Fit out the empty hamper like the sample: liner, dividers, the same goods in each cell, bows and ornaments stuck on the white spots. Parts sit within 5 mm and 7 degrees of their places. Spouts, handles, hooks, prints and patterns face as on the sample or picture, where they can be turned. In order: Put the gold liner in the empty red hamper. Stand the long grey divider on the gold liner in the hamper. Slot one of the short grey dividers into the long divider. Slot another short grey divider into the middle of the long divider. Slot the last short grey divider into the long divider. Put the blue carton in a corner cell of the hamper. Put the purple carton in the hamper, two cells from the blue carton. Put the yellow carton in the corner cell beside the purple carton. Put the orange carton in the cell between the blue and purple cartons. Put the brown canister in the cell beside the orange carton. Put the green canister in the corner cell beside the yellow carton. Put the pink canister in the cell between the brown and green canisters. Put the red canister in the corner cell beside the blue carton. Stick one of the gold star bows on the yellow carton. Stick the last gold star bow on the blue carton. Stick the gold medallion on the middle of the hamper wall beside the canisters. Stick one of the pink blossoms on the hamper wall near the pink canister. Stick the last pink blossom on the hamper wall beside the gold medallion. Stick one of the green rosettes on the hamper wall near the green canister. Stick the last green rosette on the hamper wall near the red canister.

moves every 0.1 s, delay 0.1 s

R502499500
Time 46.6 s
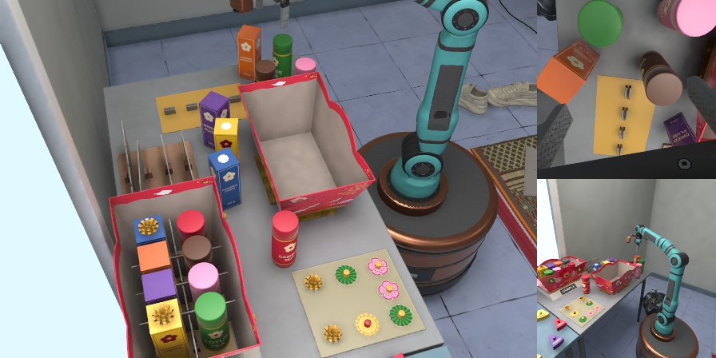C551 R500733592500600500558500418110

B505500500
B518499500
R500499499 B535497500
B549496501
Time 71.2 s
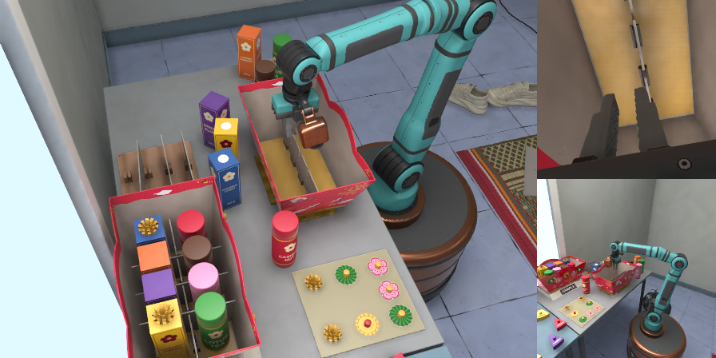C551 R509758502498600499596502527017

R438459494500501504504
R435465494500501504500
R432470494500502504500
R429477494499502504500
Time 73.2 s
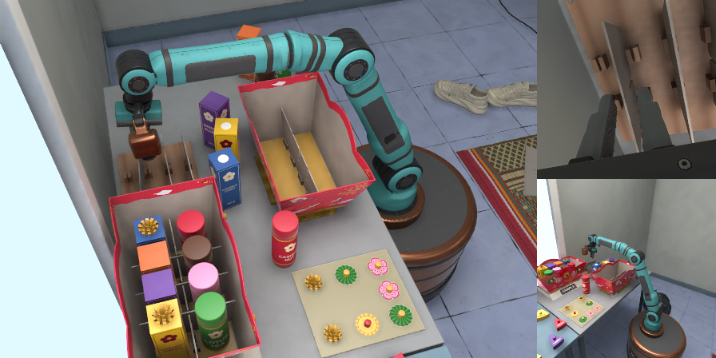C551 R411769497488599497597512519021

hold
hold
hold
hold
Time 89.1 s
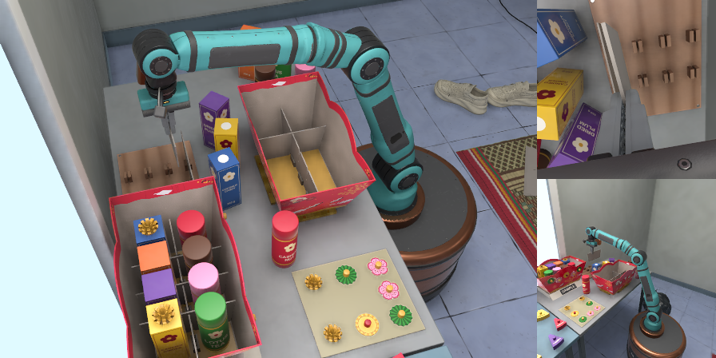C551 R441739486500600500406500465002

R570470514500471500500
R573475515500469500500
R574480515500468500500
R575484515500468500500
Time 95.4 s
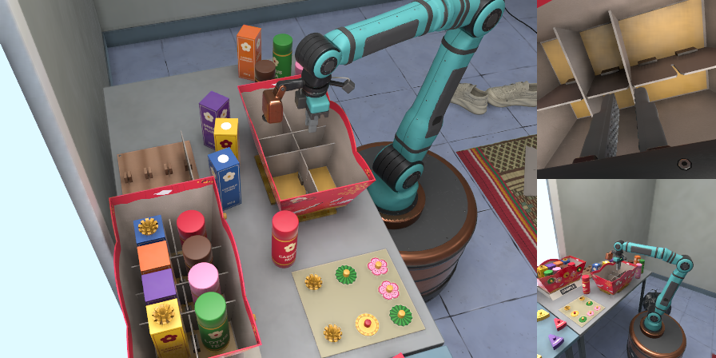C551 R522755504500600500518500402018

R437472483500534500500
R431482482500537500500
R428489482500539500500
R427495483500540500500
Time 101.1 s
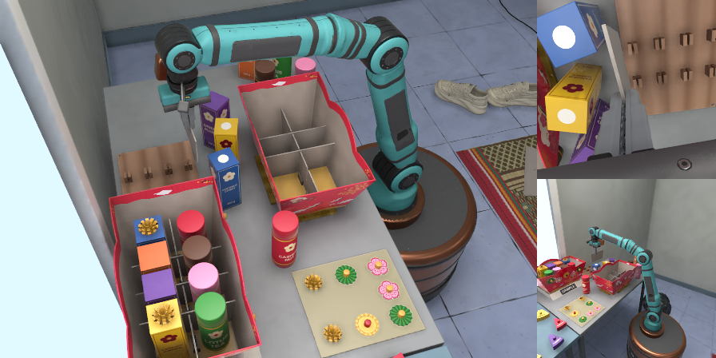C551 R452737488500600500408500461002

R570472496500464500500
R573479496500462499500
R574485497500462499500
R575488498500461500500
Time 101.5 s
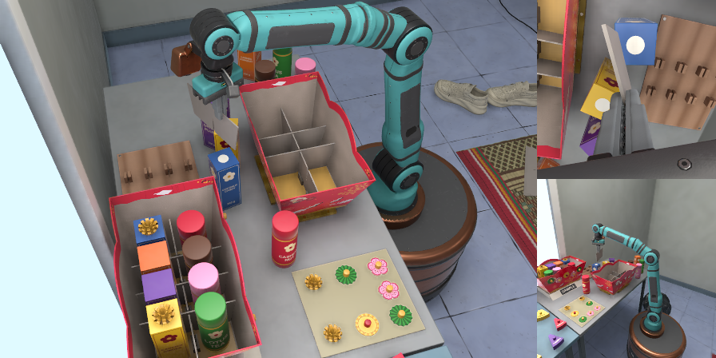C551 R474730486500600500431500428002

R576492499500461500500
R576494501500461500500
R576497502500462500500
R575500504500462499500
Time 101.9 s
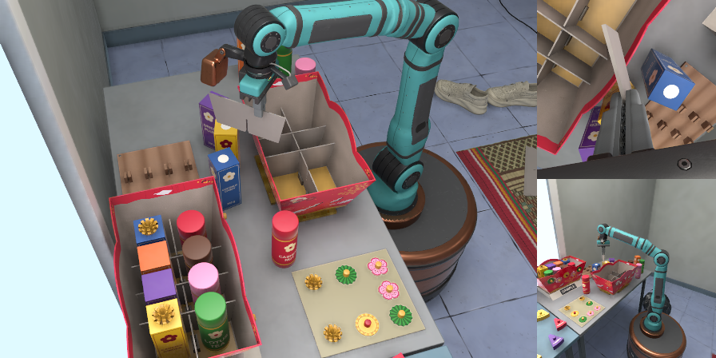C551 R497728486500600501467500406002

R575503505499462499500
R574506506499462499500
R570512507499465500500
R563519507500471500500
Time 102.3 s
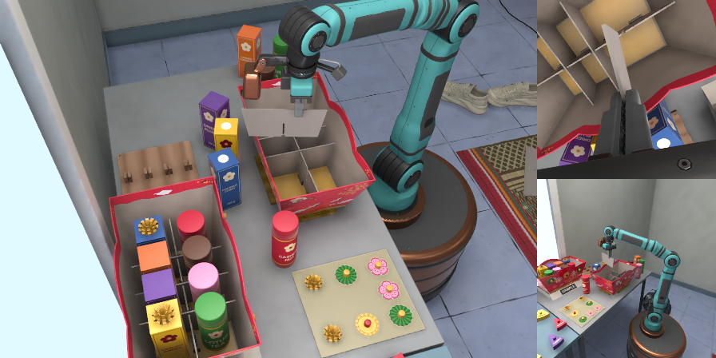C551 R520730487500600500508500400002

R546531506500479500500
R527542504500487500500
R512554502
R504560501
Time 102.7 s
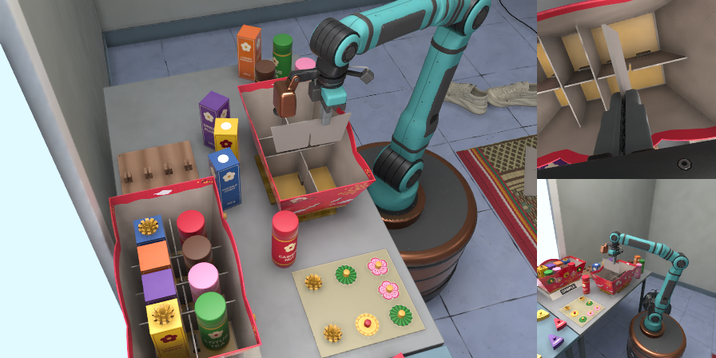C551 R532742488500600500527500404002

R502553501
R501540501
R501523501
hold
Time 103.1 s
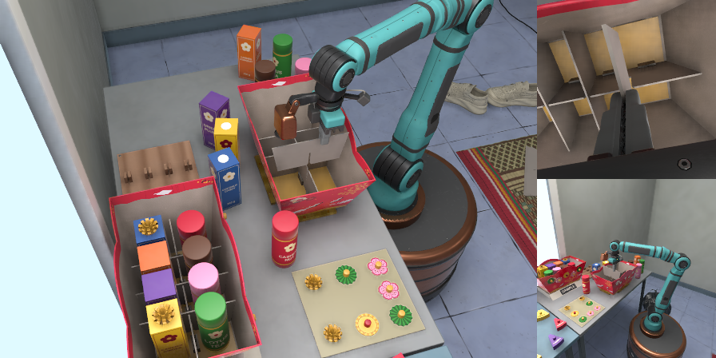C551 R532756488500600500527500404002

hold
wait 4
R500499502
hold
hold
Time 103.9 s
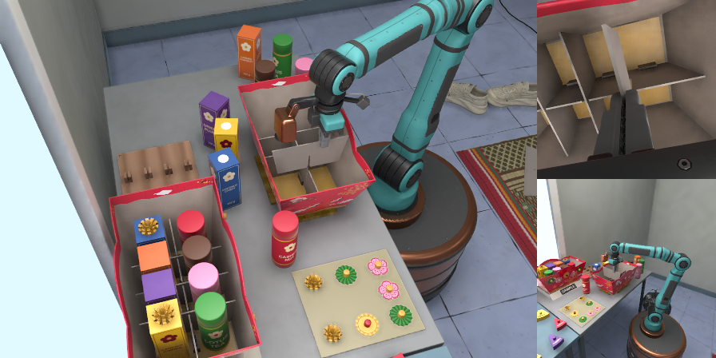C551 R532757488500600500527500404002

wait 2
R501505501
R501512501
R501522501
R501528501
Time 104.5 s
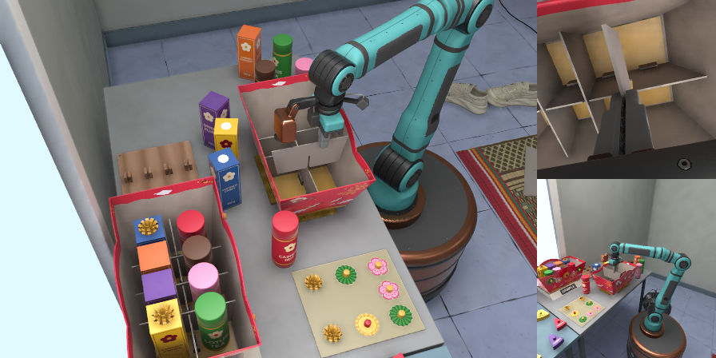C551 R532760489500600500527500404002

R501532501
R501534501
R501536501
R501537500
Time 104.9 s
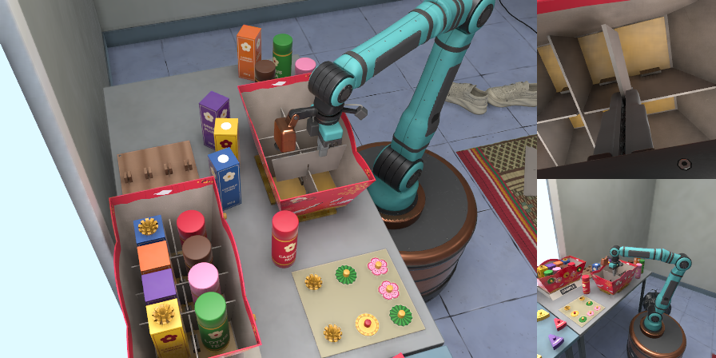C551 R532769489499600500527500404002

R501536501
R500533501
R501527501500500499500
R500519500
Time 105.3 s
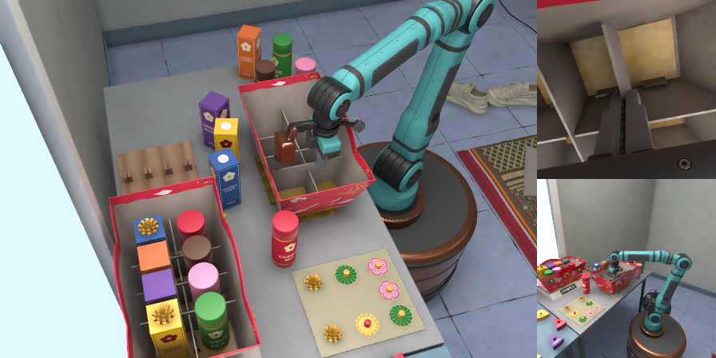C551 R532780489499600500527500404002

R501511500
hold
hold
hold
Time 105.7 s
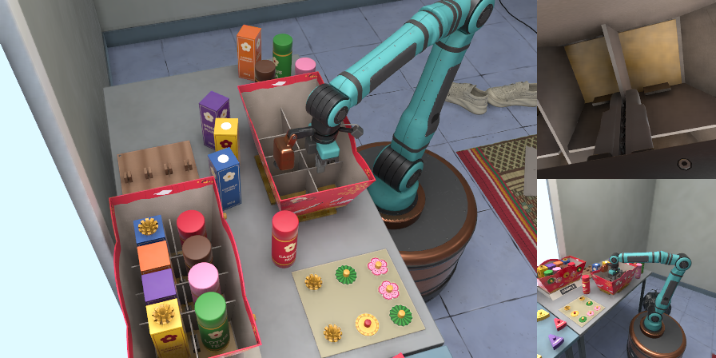C551 R532783489500600500527500404002

R501501501500500500515
R501500501
R501499501
hold
hold
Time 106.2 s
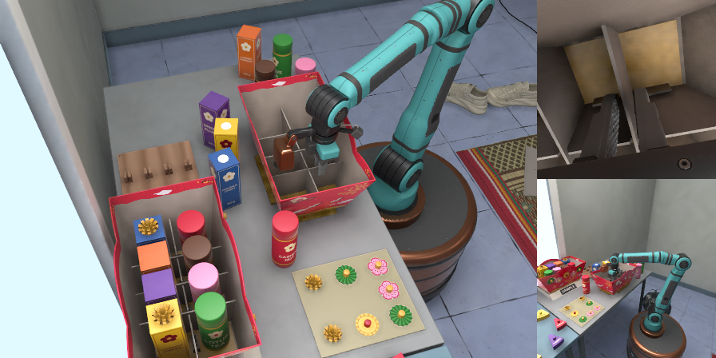C551 R532783489500600500527500404017

hold
hold
R500499500
hold
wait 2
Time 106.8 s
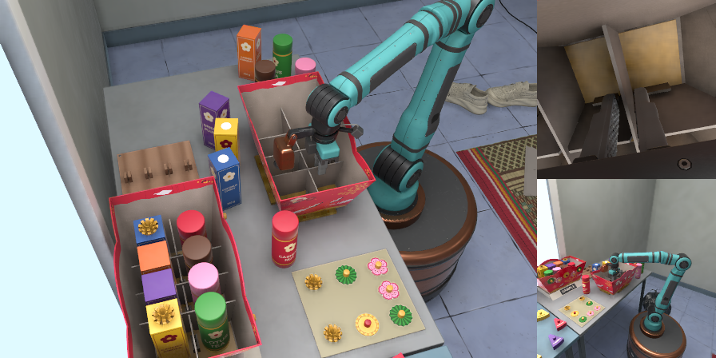C551 R532783489500600500527500404017

R501490501
R501479501
R500460500
R497445499
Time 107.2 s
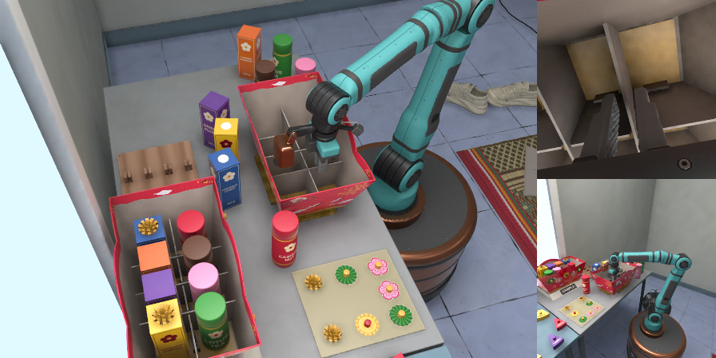C551 R532778489500600500527500404017

R485437497500502500500
R471437494500505500500
R455445490500517500500
R443455487500531500540
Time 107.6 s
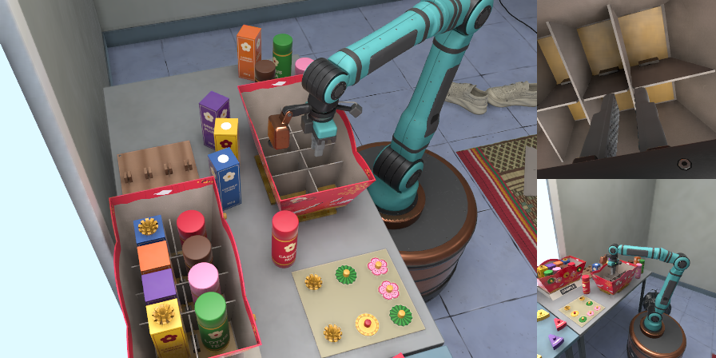C551 R525759487500600500522500402017

R434465486500543500540
R429473487500550500540
R426480488500553500527
R425485489500555500500
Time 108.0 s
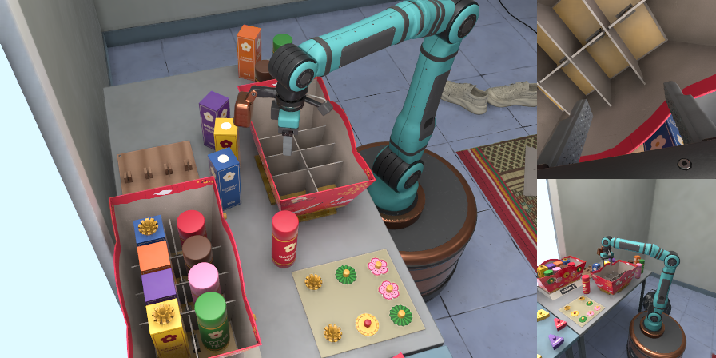C551 R504749483500600500474500404077

R424490490500555500500
R424496491500554500500
R429506493500549500500
R437516495500542500500
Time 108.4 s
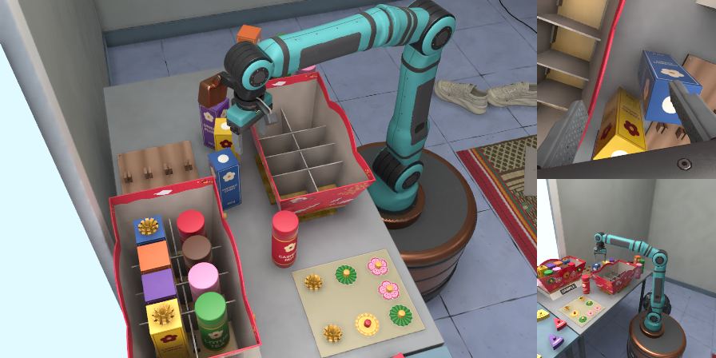C551 R480747480500600500425500434077

R456523498501528500500
R474524499501516500500
R490518500
R497509500500502501500
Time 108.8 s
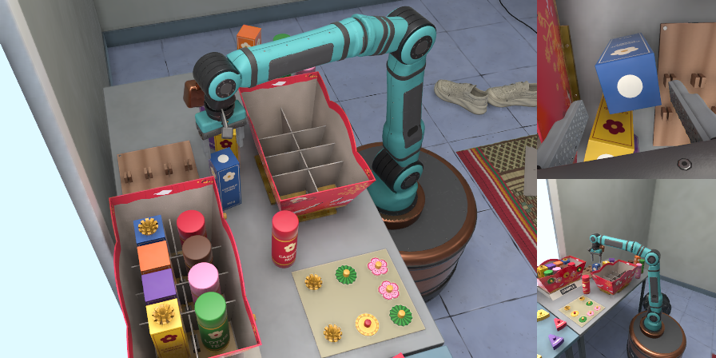C551 R468754479501600500411501455077

hold
hold
hold
R501502501
R501505501500499500500
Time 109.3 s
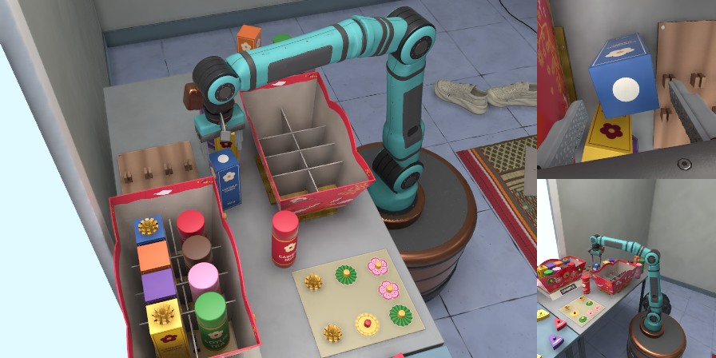C551 R468755479500600500410500456077

R501509501
R501514500500498500500
R501523500
R501530500500499500495
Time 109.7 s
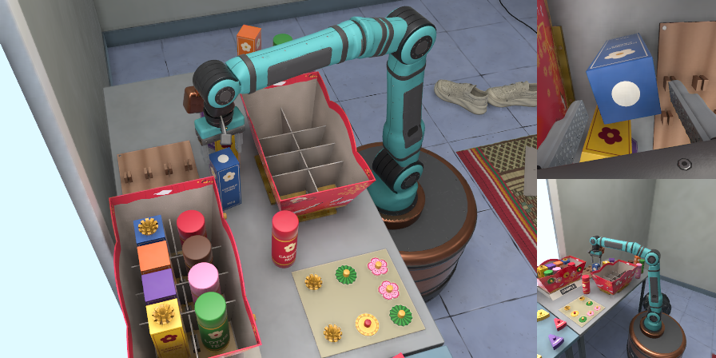C551 R468760479500600500411500454077

R501531501
R501525501500500500495
R501515501
R501507501500500501495
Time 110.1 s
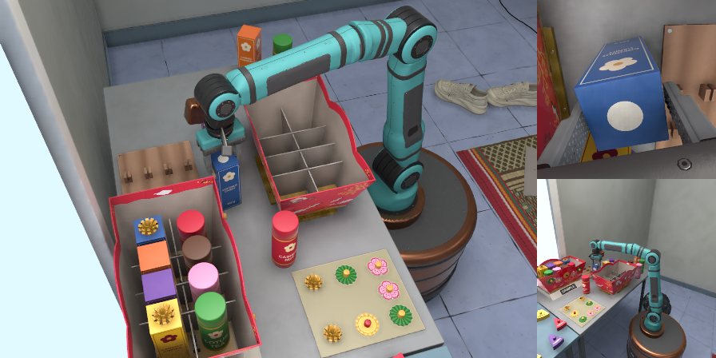C551 R468769479500600500411501454067

hold
R501499500500500501495
hold
hold
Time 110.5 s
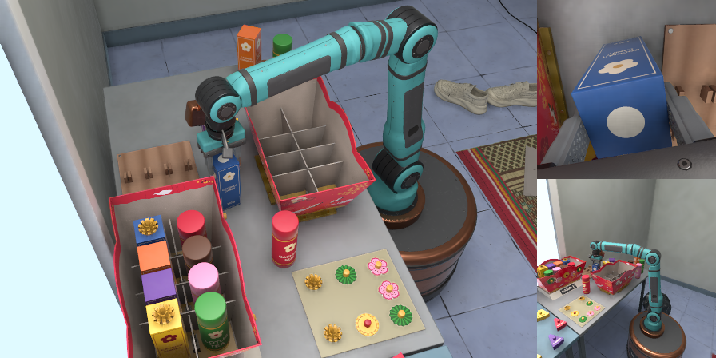C551 R468769479500600500411500454061

hold
R501490500500500500495
R501479500
R501460500
R501444501
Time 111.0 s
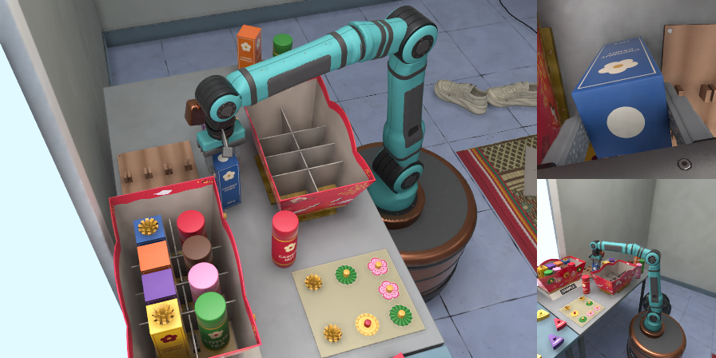C551 R468766479500600500411500454061

R501431501500500500504
R501424501
R501422500
R502422501
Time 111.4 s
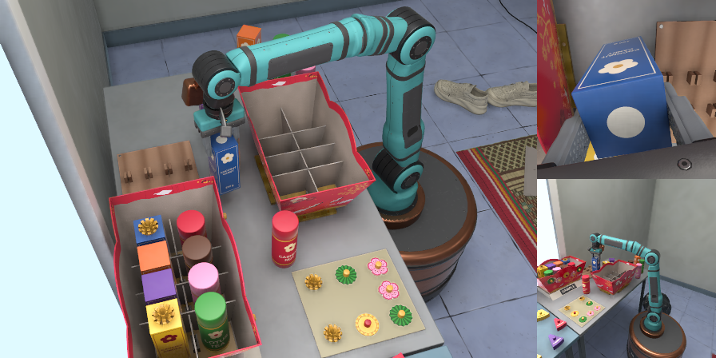C551 R468746479500600500411500454060

R505426506
R511431514500501500500
R520442529500503500500
R530454543500505500500
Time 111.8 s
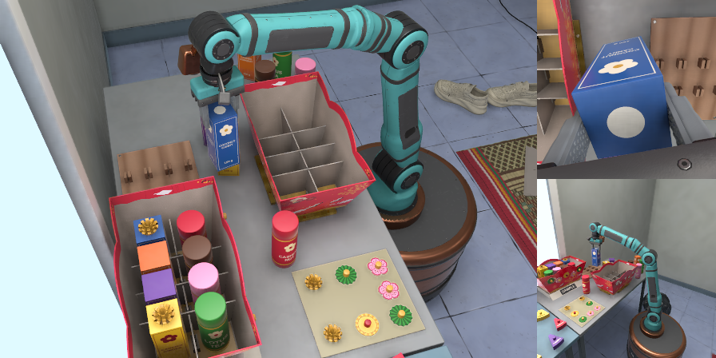C551 R469723481500600501411500454060

R538468555500506500500
R542480561500506500500
R543491563500506500500
R543500563500507500500
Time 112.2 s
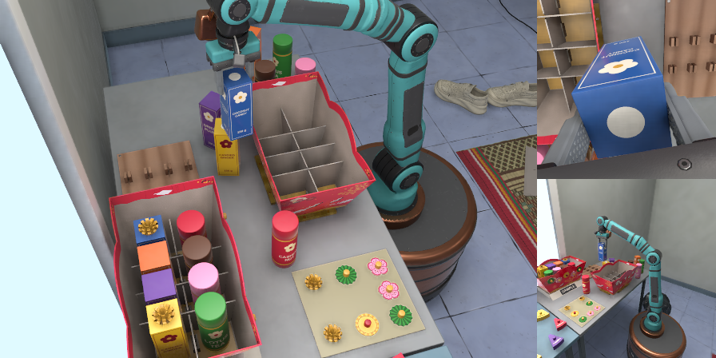C551 R480713498500600500408500460060

R543509563500507500500
R542518561501507500500
R538530555501506500500
R532542545501506500500
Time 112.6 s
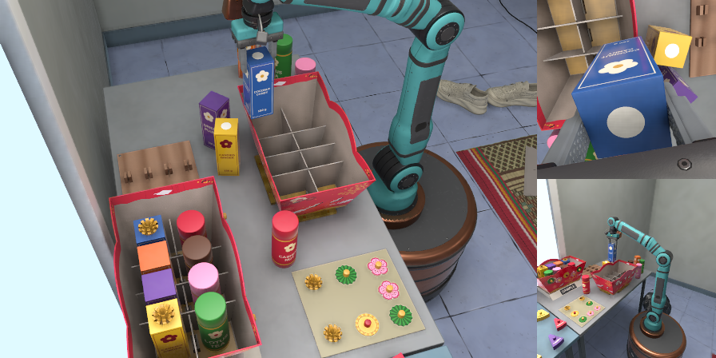C551 R494716517500600500406500467060

R522555530501505500500
R512561517501505500500
R505555507
R502542502500502500500
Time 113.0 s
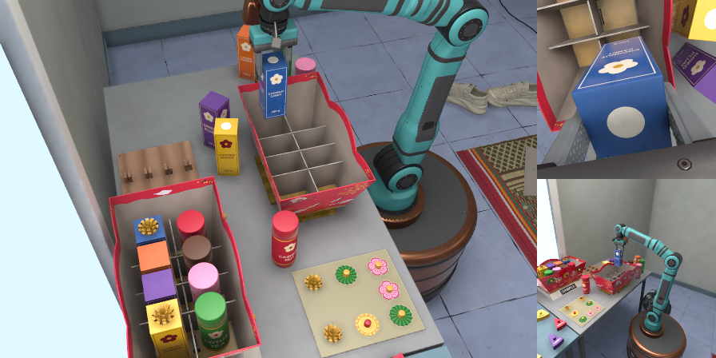C551 R500733527500600500404500472060

R502524501
hold
hold
R501500500
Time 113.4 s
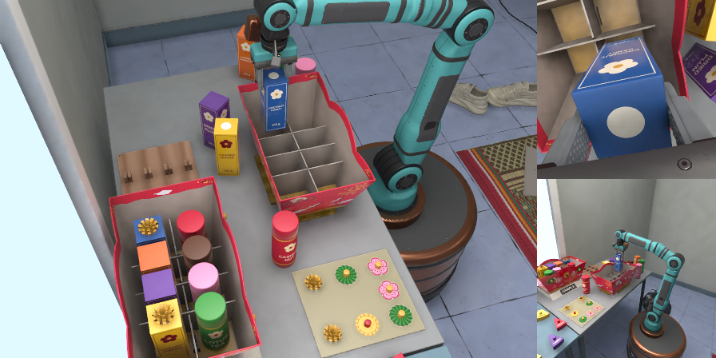C551 R500742527500600500404500474060

hold
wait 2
R501505500
R501514500
R501529500
